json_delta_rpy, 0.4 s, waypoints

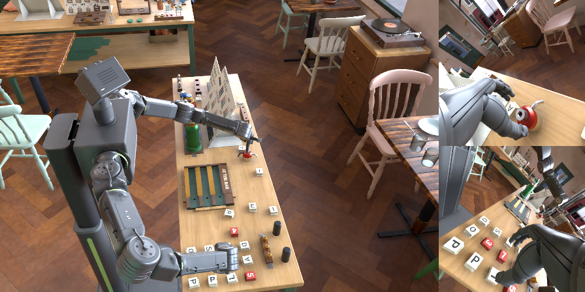R 411 -341 151, 1 0 -100, 0 100 0, 58, tips 13 4 104, 20 74 105, 5 75 105, -9 33 56, -18 32 50. L 638 322 95, 0 0 -100, -41 -91 0, 57, tips 13 -4 105, 20 -74 105, 5 -74 105, -8 -34 55, -18 -33 50. Base. Camera 332 -1023 1312, 8 74 -66, 99 -12 -1

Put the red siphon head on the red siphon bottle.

{"right": {"position": {"x": 0.0, "y": 0.1, "z": 0.0}, "thumb": {"thumb_x": 0.1, "thumb_y": 0.2, "thumb_z": 0.0}, "index": {"index_x": 0.0, "index_y": -0.1, "index_z": 0.0}, "middle": {"middle_x": 0.0, "middle_y": -0.1, "middle_z": 0.0}, "ring": {"ring_x": 0.0, "ring_y": -0.1, "ring_z": 0.0}, "little": {"little_x": 0.5, "little_y": 0.1, "little_z": -0.7}}, "left": {"position": {"x": -5.9, "y": 4.3, "z": -62.7}, "rotation": {"roll": 0.0, "pitch": 0.0, "yaw": -0.1}, "thumb": {"thumb_x": 0.0, "thumb_y": -1.0, "thumb_z": 0.0}, "index": {"index_x": 0.0, "index_y": 1.4, "index_z": 0.0}, "middle": {"middle_x": 0.0, "middle_y": 1.4, "middle_z": 0.0}, "little": {"little_x": 0.3, "little_y": 0.2, "little_z": 0.4}}, "base": {"forward": 0.0, "left": -0.1, "turn_left": 0.0}}
